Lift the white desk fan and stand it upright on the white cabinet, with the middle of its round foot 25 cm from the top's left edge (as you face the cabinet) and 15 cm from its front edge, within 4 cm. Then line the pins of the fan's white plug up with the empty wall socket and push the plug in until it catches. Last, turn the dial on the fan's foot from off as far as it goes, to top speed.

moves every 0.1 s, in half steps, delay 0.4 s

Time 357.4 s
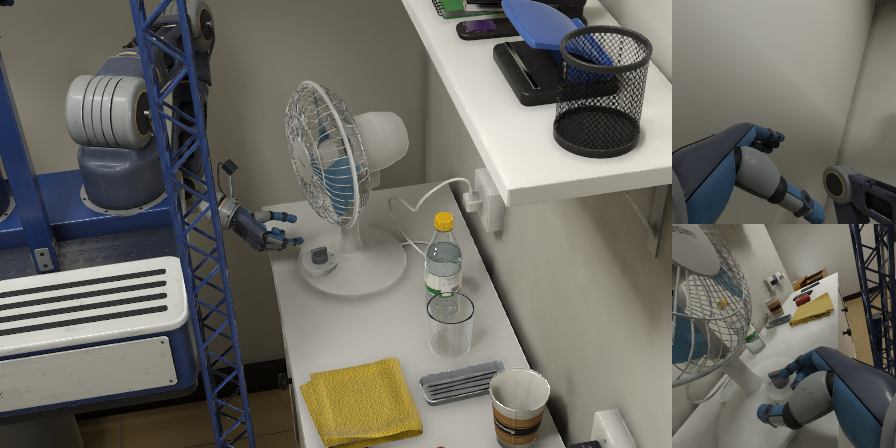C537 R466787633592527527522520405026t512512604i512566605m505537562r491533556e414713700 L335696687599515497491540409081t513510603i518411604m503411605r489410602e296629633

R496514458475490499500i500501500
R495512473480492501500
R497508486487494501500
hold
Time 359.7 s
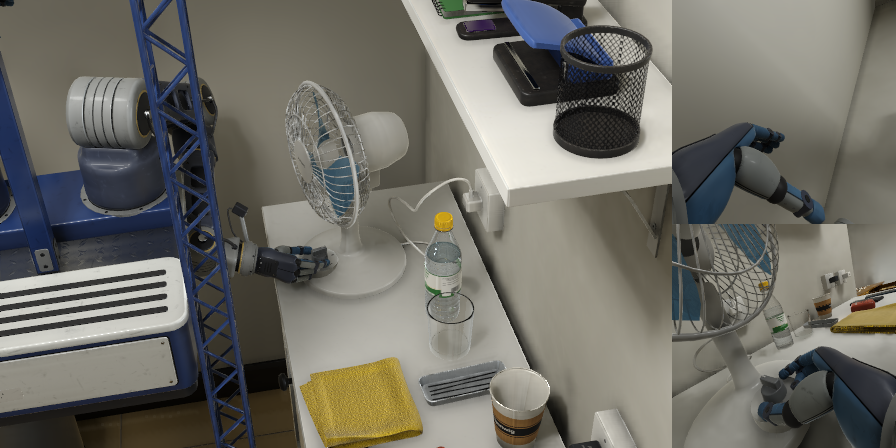C537 R476797623574535557563495422025t513514605i513565605m505537562r491534555e414750688 L335696687599515497491540409081t513510603i518411604m503411605r489410602e296629633

Rt500504499i500496499
Rt501509497i501492497m500500498r500500498
Rt501516495i502485495m500500497
R499500497500502500500r500500497
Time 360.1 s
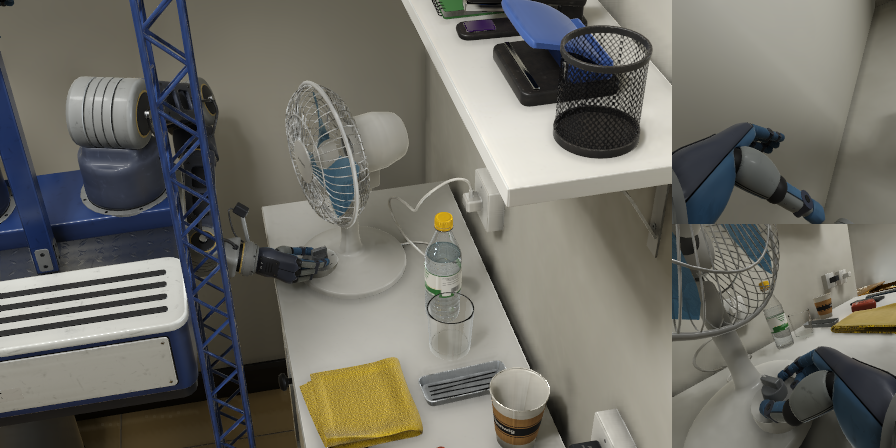C537 R476797623574535557563495422016t512519605i512559606m506537562r491534556e414750688 L335696687599515497491540409081t513510603i518411604m503411605r489410602e296629633

R498500499500514500500t501517496i502484496m500500497e530466511
R497498501500528500500m500500497r500500498e555434518
R497498503500534500500r500500498
R497500503500534500500m500500497r500500498
R499500504500534500500
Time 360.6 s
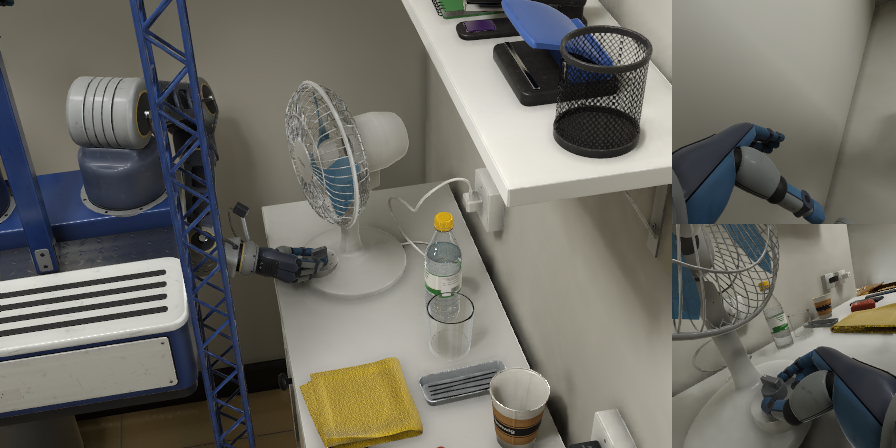C537 R476797623577535554559495420014t513520604i512558605m506537559r491534553e417747689 L335696687599515497491540409081t513510603i518411604m503411605r489410602e296629633

R499500504502534501500m500500498r500501498
R499498504502534501500t501517495m500500498r500501498e535440504
R499500502500534500500
R501500503500534500500m500501498r500501498
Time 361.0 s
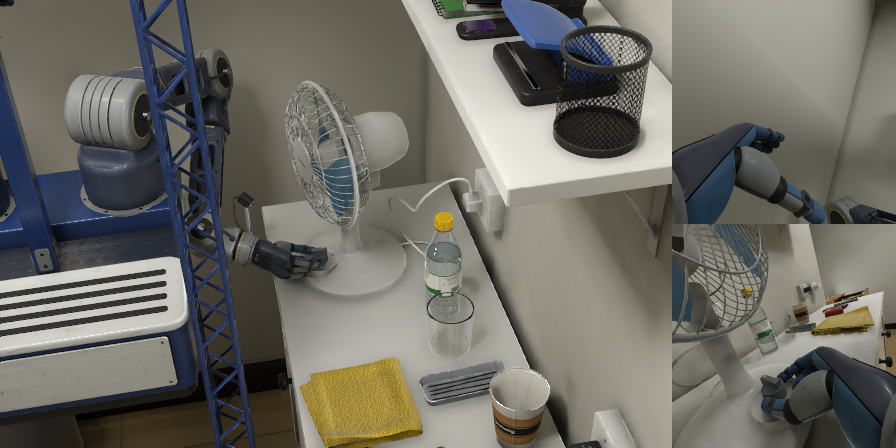C537 R476797624587534536540495409014t513521604i512558605m506537556r491534551e423736692 L335696687599515497491540409081t513510603i518411604m503411605r489410602e296629633

R501498503500536500500
R501498503500536500500
R501500503500534500500
R501500503500534500500
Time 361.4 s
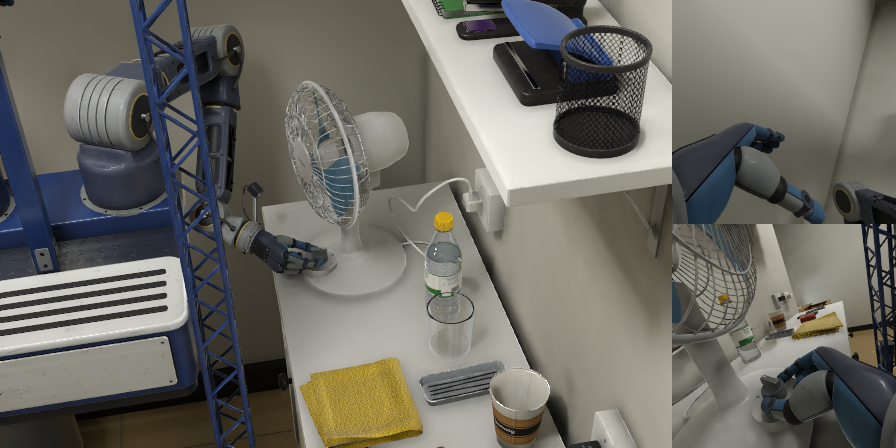C537 R476797624593534513516495401015t513520604i512557605m506537554r491535549e430723694 L335696687599515497491540409081t513510603i518411604m503411605r489410602e296629633

R503498503500534500500
R504498501500534500500
R504498501500534500500
R504498501498534499500
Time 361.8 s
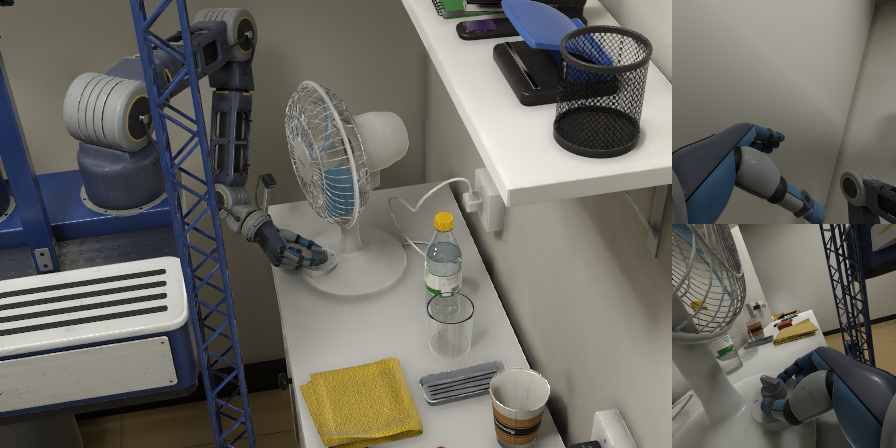C537 R476797625593534486487495401015t513520604i512557605m506538553r491535548e439712691 L335696687599515497491540409081t513510603i518411604m503411605r489410602e296629633

R504498500498530499500t501513497i502489497r500501499
R503498499500518500500t500505499i500496499r500501500
Rt500499500i500501500r500499500
Rt500497500i500503500r500499501
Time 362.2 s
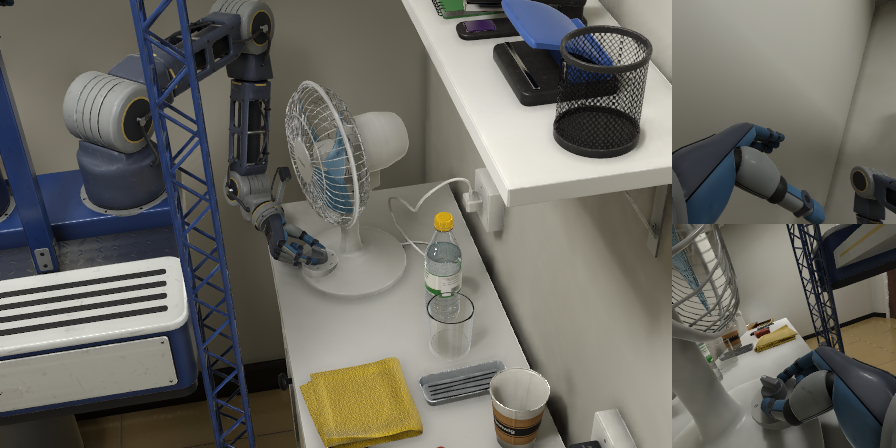C537 R476797625586535463462495408015t512520604i512557605m506538553r491535547e448706686 L335696687599515497491540409081t513510603i518411604m503411605r489410602e296629633

Rt500495500i500505500
Rt500495500i500507500m500499504r500499503
Ri500505500m500500505r500499505
Rt500498500m500500505
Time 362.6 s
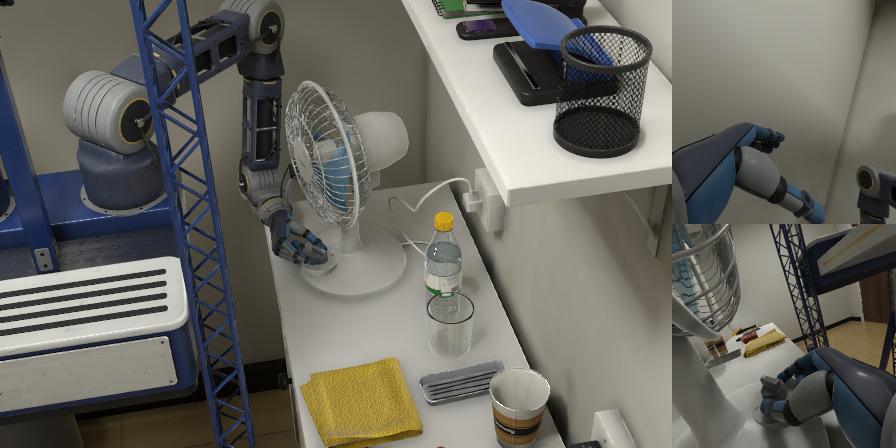C537 R476797625583535456455495411017t512518604i512558605m506538553r491535547e451705684 L335696687599515497491540409081t513510603i518411604m503411605r489410602e296629633

R499500497500498500500m500500505r500500505
R500500496500486500500t501501500m499500504
R498498495500474500500m499499504e472512519
R498498495500466500500
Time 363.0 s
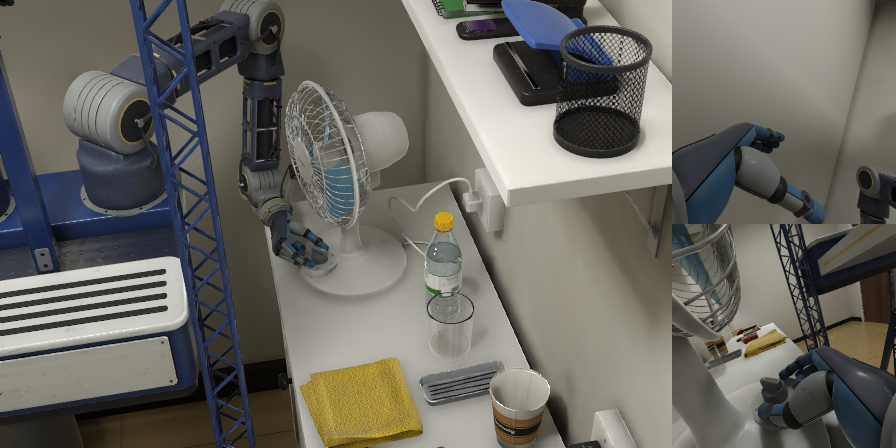C537 R476797625583535456455495411025t512513604i512565605m506537557r491534551e451705684 L335696687599515497491540409081t513510603i518411604m503411605r489410602e296629633

R498500493500464500500m500500501
R498500493500466500500
R498498493500466500500
R498498493500466500500
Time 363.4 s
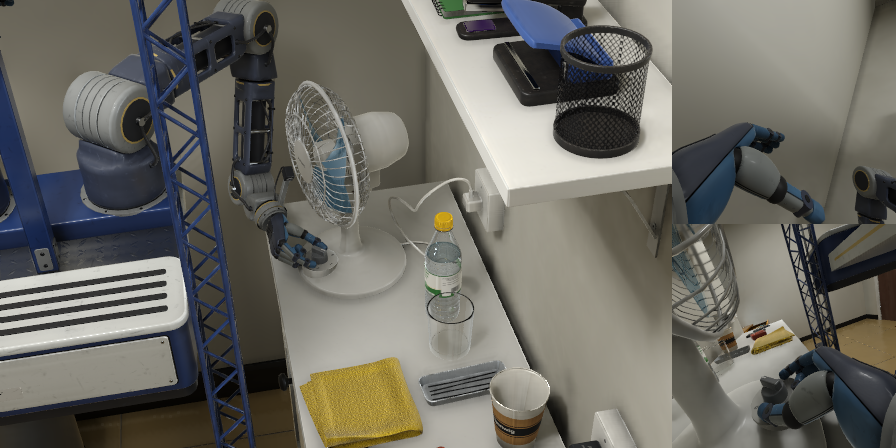C537 R476797625589534470470495405024t513514604i512565605m505536562r491534555e445708688 L335696687599515497491540409081t513510603i518411604m503411605r489410602e296629633

R500498494500466500500
R500500494502466501500
R500500494502466501500
R500500494500466500500e468550501
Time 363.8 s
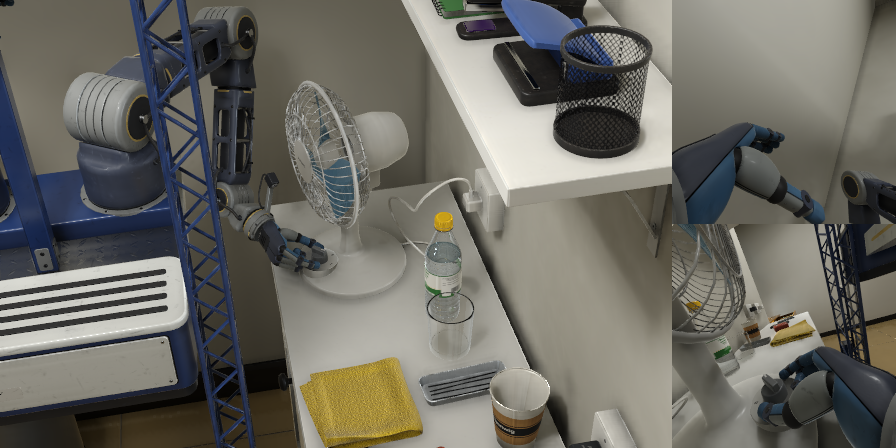C537 R476797624594534494495494400025t513514604i512565605m505537562r491534555e435715693 L335696687599515497491540409081t513510603i518411604m503411605r489410602e296629633

R501498492500466500500
R501498492500466500500
R500498494500464500500
R500500494500464500500
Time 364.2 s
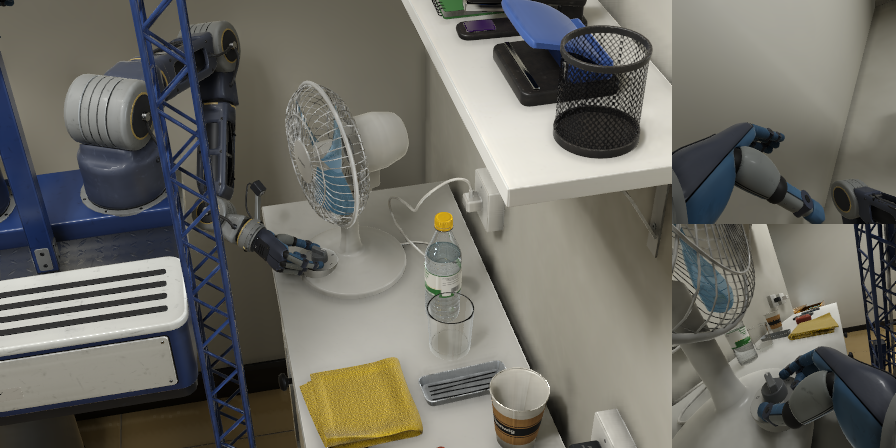C537 R476797624592535518521495402025t513514604i512565605m505537562r491534555e427725694 L335696687599515497491540409081t513510603i518411604m503411605r489410602e296629633

R503500492500466500500
R503498492501468498500e501558475
R502498494500470500500e519546473
R501500496500482500500
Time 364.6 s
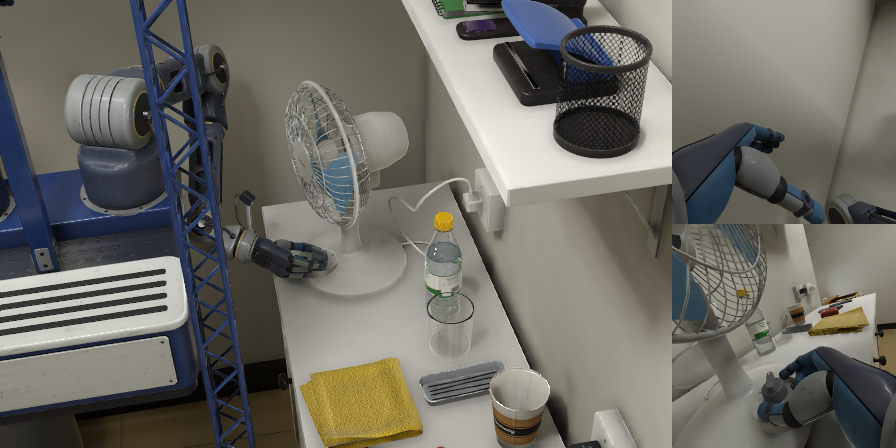C537 R476797624584535541546495411025t513514604i512565605m505537562r491534555e420738692 L335696687599515497491540409081t513510603i518411604m503411605r489410602e296629634

hold
R501498498500498500500
R501498498t500506500i501494500
Rt500512500i501488500
